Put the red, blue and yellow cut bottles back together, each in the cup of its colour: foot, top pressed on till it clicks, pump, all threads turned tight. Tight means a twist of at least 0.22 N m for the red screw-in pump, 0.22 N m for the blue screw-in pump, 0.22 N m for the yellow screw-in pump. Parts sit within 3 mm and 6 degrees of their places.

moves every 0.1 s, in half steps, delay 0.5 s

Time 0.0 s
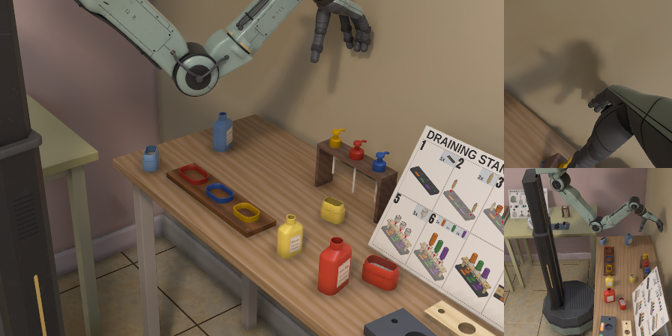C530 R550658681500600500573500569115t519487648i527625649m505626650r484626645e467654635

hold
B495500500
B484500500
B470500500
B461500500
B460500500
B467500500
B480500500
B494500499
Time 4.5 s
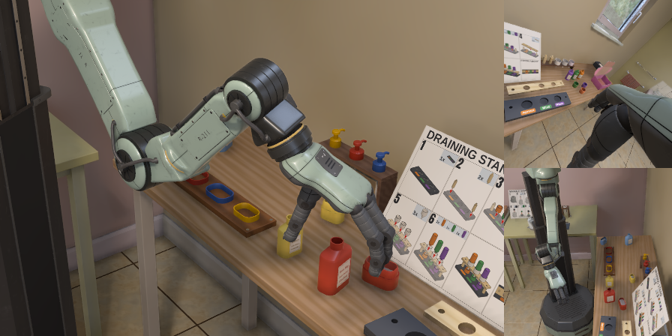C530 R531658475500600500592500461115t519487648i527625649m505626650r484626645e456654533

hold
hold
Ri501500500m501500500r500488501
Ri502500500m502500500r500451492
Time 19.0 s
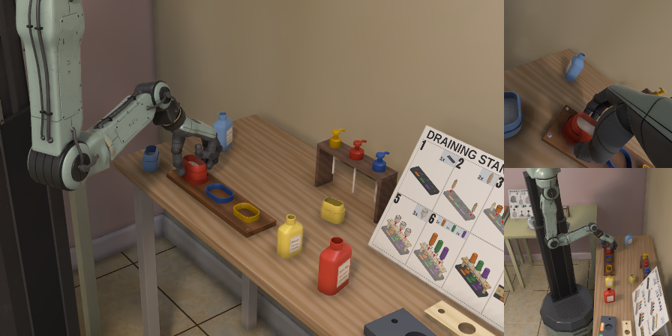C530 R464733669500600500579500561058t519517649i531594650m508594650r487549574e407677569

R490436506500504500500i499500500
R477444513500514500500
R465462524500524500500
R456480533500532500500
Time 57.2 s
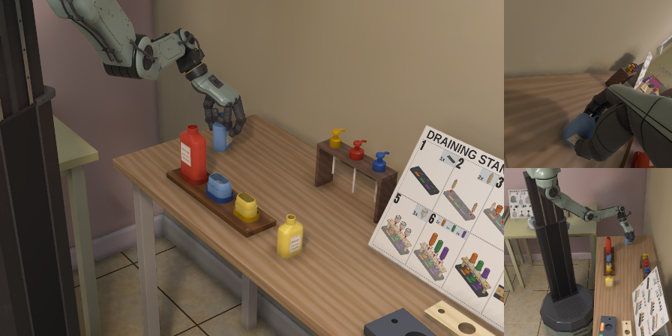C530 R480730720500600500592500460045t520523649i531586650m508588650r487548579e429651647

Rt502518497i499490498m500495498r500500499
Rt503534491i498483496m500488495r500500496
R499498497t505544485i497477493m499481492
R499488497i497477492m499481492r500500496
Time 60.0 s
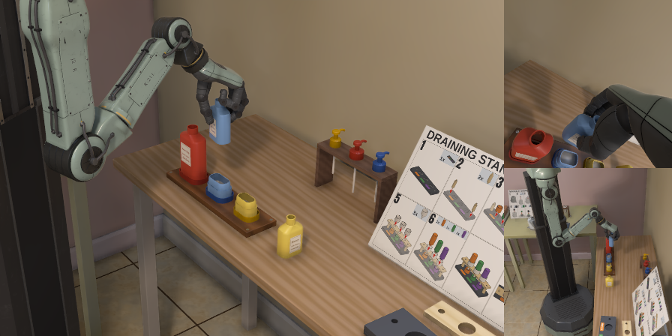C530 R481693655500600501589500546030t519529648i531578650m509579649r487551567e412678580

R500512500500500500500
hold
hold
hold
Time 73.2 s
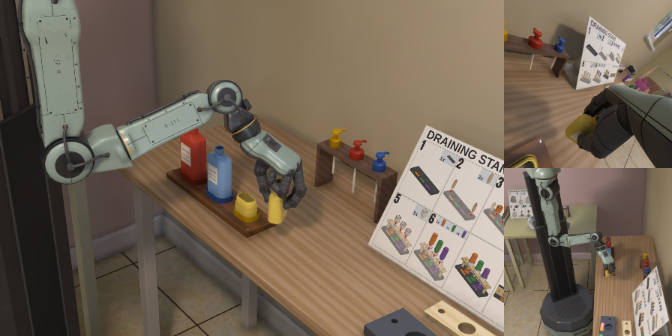C530 R515715604500600499596500472027t520533648i531579649m509579649r487552568e406678578

R480492526502464501500
R480492526502466501500
R480492526502466501500
R480492526502464501500t505538485
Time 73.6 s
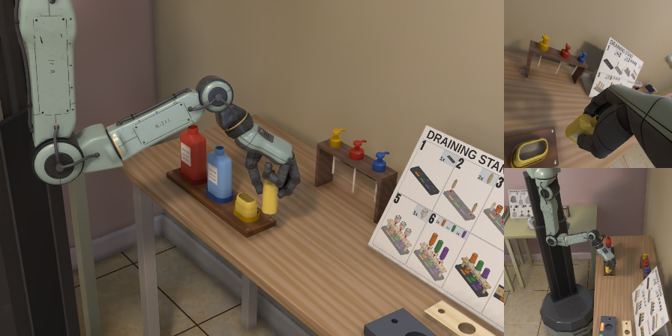C530 R511712609500600499600500495027t520533648i531579649m509579649r487552568e403677577

R480494526502464501500
R480496526500466500500
R479498527500468500500
R477500526502470501500
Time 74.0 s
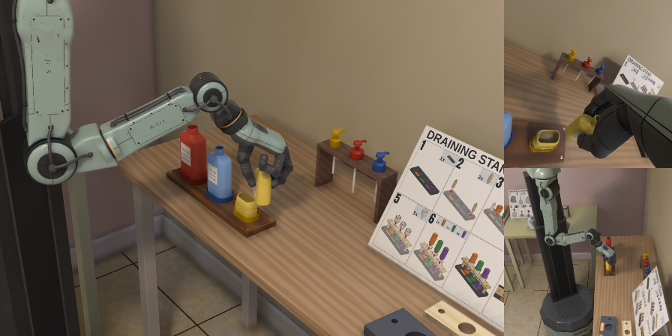C530 R506711615500600499597500523027t520533648i531579649m509579649r487552568e400677576

R481504524502476501500
R486512518502486501500
R493514510502494501500
hold
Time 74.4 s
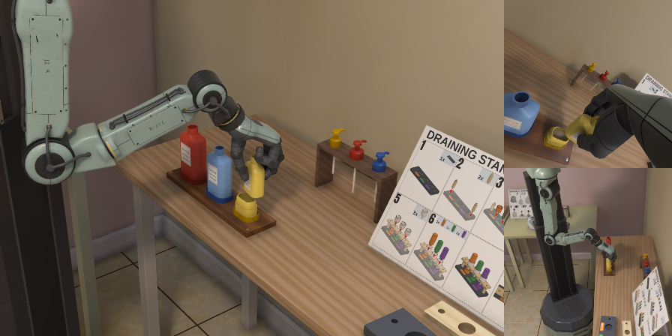C530 R502709620500600499588500548027t521533648i531579649m509579649r487552568e399677576

hold
R500500500500500500500
hold
R500506500
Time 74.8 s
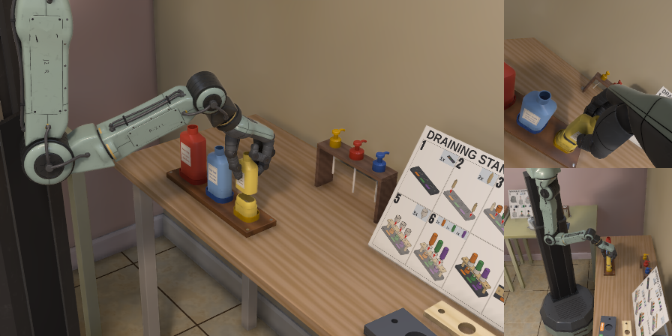C530 R498711625500600500579500561028t521532648i531579649m509579649r487552568e399677576

R499518497500498500500
R499526497
R501526498500498500500
R500526500
R500524500
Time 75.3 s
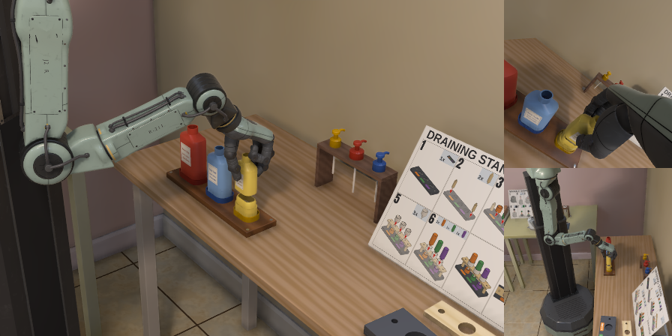C530 R498712625500600500579500561030t521531648i531580650m509579650r487552568e398677576

R498522499
R498522499
R498522499
R498530499
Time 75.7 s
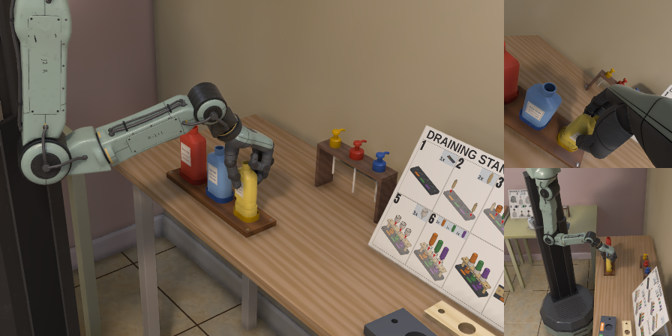C530 R498717625500600500578500563030t521531649i531580650m509580650r487552568e397677576

R498538499t503541484m498480492
R498544499
R496546498
hold
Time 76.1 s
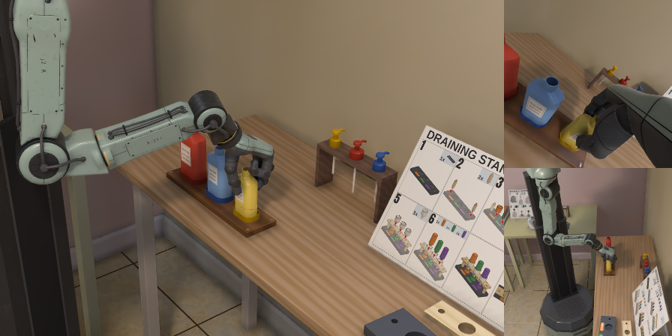C530 R498721625501600501578499563030t521530649i531580650m509579649r487552568e397676576

hold
R496536498
R496528498
R496516498
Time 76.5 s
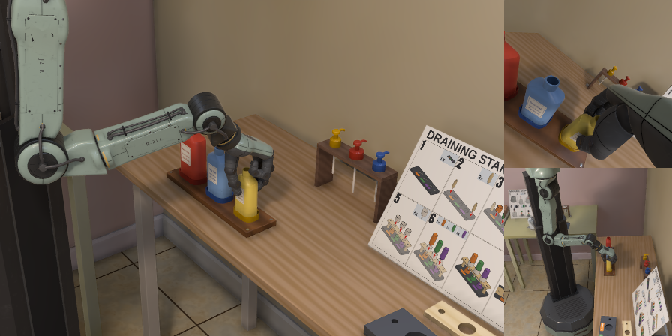C530 R498721625501600501578498562030t521530648i531579649m508579649r487552568e397676576

R496504498
R496496498
R496490498
R498488499
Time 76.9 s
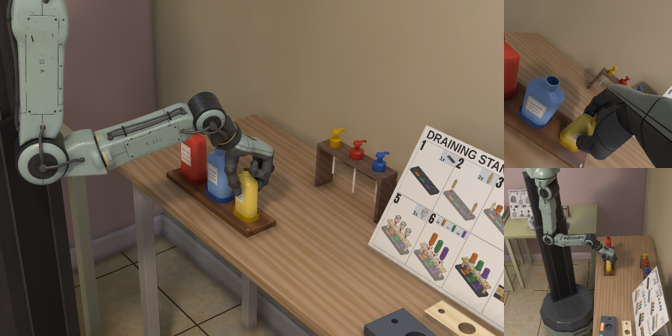C530 R498721625501600501578499562030t521530648i531579649m508579649r487552568e397677576

R498494499
hold
hold
R498504499
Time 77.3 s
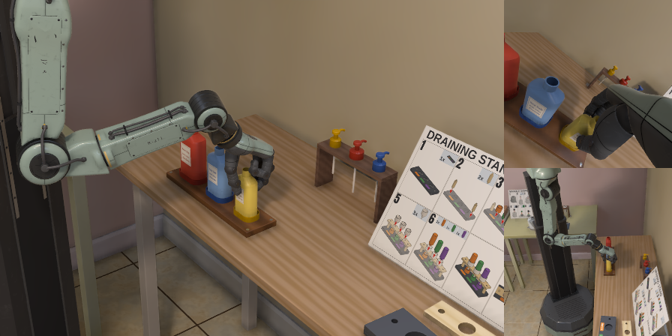C530 R498721625500600500578500563030t521530648i531580650m508579649r487552568e397677576

R498508499
R498510499
R498510499
hold
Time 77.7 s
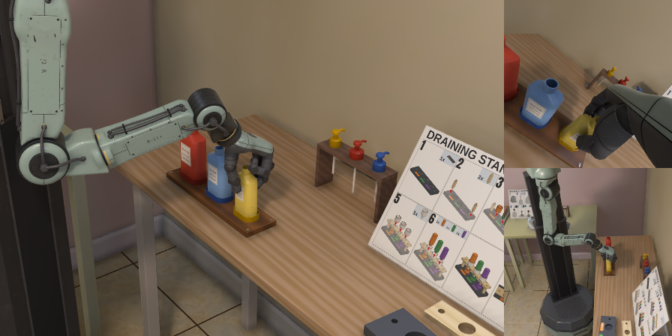C530 R498719625500600500578499563030t521530648i531580650m508579649r487552568e397677576

hold
Rt503532490i498485496m499485494
Rt501511498i499495499m500495499
Rt500499500i500501500m500500501
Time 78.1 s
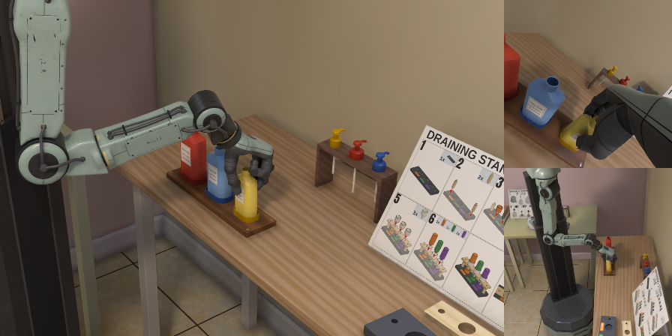C530 R498721625500600500578499563030t520530648i531580650m508579649r487552568e396677576

Rm500501500
Ri500501500
Rt500500499m500501500
Rt500498500i500502500m500502500
Rt500494500i500507500m500506500r500498503
Rt500491500i500512499m500511499r500499506
Rt499494500i500508500m500508500r500499506
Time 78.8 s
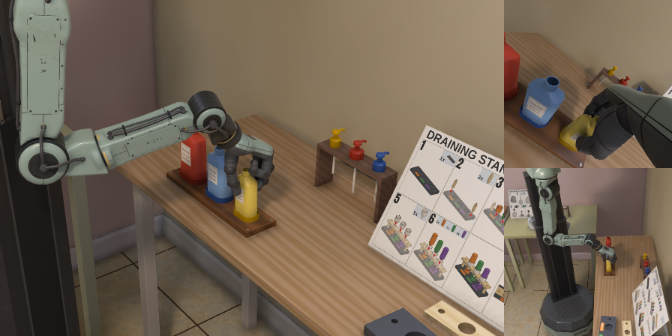C530 R498721625500600500578499563034t520528649i531582650m508581650r487552568e396676576

Rt499498500i500502500m500504500r500499507
Rr500498505
R500498500r500498505
R500488500
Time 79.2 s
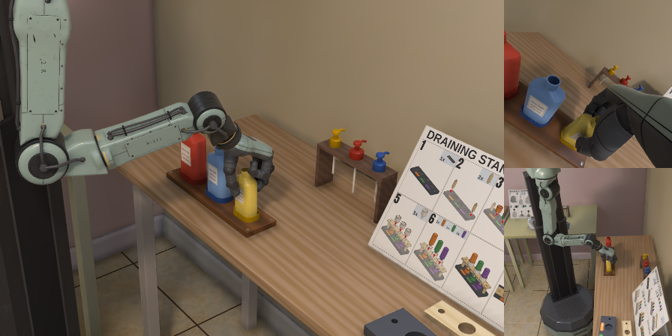C530 R498722625500600500578500563039t520526648i531585650m508584650r487551568e396677575

R500474500
R502448501
R503426499500502500500
R509416500500514500500
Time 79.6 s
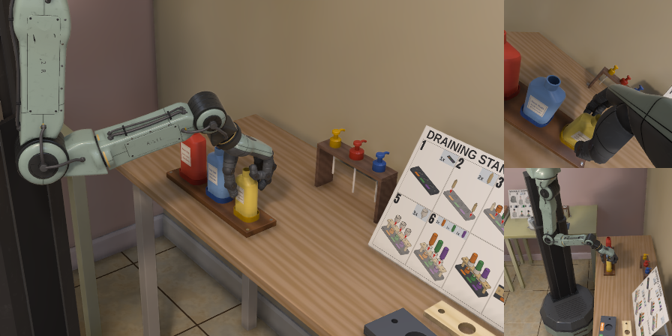C530 R498721625500600500578500563052t519520648i531591650m508592650r487549577e396677576

R521418504500526500500
R542438506499532502500
R561460509499534502500
R571474510500534500500
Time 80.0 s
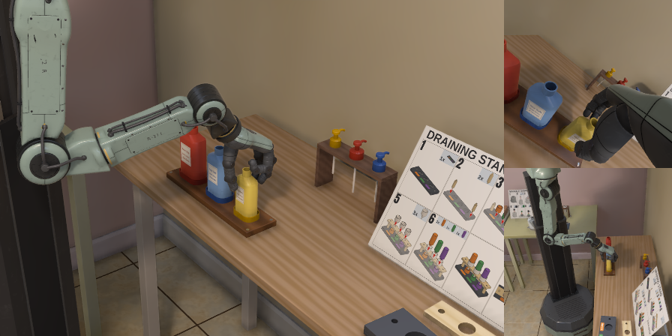C530 R498715625500600500578500563052t519521648i531591650m508592650r487548580e397677576

R574482509500534500500
R572486508500536500500
R572488508498536499500
R574492509499536497500
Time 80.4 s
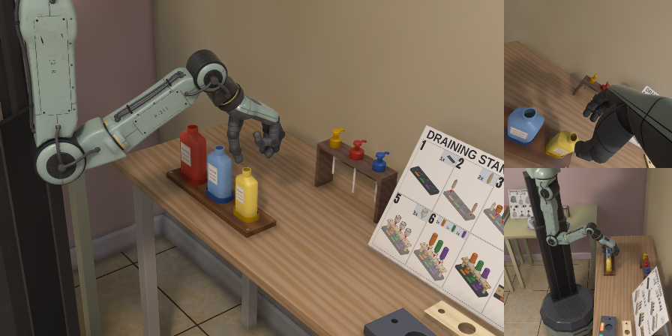C530 R503698625500600500587500549052t519521648i531591650m508592650r487548580e406678578

R574494509501536498500
R573494511500534500500
R574494509498534499500
R574496509499536497500
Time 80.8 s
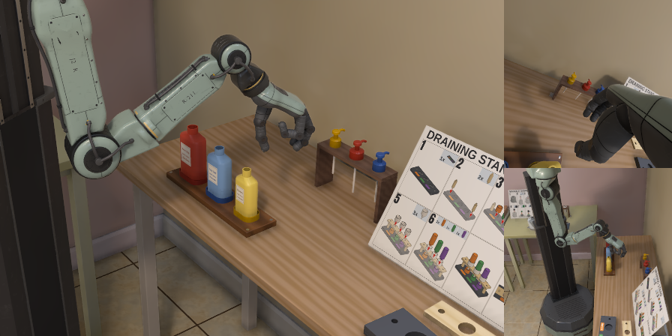C530 R519694627499600500597501523052t519521648i531591650m508592650r487548580e422677585

R574498509499536497500
R574498509498534499500
R574500509500534500500
R574502509501536498500
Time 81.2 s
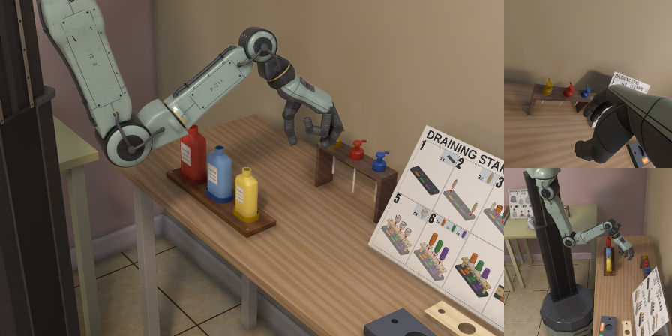C530 R535692630499600501600501496052t519521648i531591650m508592650r487548580e436674592

R574502509499534497500
R574506509499530497500
R570510509501524498500
R549516505500514500500
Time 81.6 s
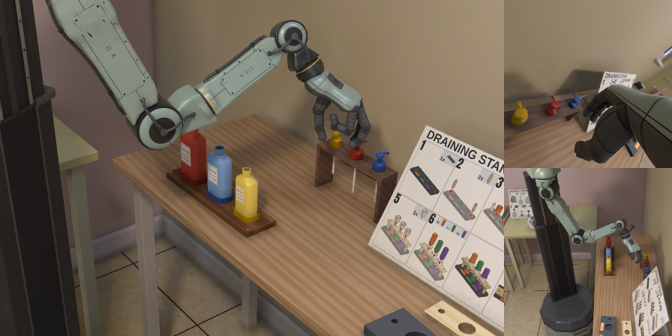C530 R552692632499600500595500469052t519521648i531591650m508592650r487548580e452668601

R528516503
R511510501
R502504501501500498500
R498500499
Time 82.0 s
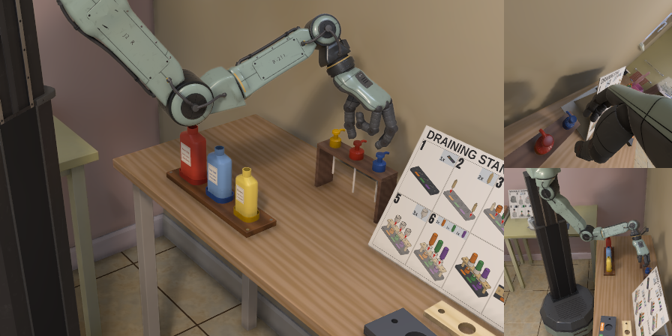C530 R571693634500600500582500443052t519521648i531591650m508592650r487548580e470654610

hold
R500502500
hold
Re498490499
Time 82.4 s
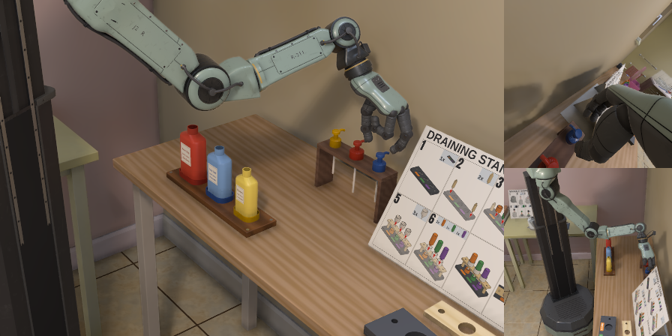C530 R576695635499600500580500440052t519521648i531591650m508592650r487548580e473651611

R500500500e496480498
Re496474498
Re495472497
Re495468497
